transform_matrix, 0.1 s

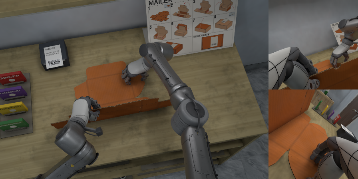R 766 -196 19, 1 1 -100, 6 100 1, 46, tips 13 19 134, 25 82 136, 6 81 135, -11 83 131. L 593 -6 197, 20 -38 -91, -98 -1 -21, 0, tips 17 -38 132, 25 -52 134, 8 -51 133, -11 -51 131. Base. Camera 162 -68 1298, 40 -8 -91, -20 -98 0
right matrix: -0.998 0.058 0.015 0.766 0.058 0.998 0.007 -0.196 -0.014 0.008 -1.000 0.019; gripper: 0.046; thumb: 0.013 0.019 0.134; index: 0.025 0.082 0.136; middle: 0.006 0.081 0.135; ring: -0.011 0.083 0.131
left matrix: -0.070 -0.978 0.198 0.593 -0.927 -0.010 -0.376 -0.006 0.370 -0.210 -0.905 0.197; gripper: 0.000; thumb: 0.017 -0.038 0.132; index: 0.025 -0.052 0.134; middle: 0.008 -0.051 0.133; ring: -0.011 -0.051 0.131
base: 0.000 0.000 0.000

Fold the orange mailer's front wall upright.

right matrix: -0.998 0.060 0.012 0.764 0.060 0.998 0.003 -0.197 -0.011 0.004 -1.000 0.010; gripper: 0.026; thumb: 0.014 0.031 0.133; index: 0.025 0.076 0.134; middle: 0.006 0.079 0.135; ring: -0.011 0.082 0.131
left matrix: -0.034 -0.994 0.108 0.634 -0.928 -0.009 -0.373 -0.006 0.371 -0.112 -0.922 0.192; thumb: 0.017 -0.065 0.121; index: 0.022 -0.040 0.129; middle: 0.006 -0.043 0.128; ring: -0.012 -0.048 0.130
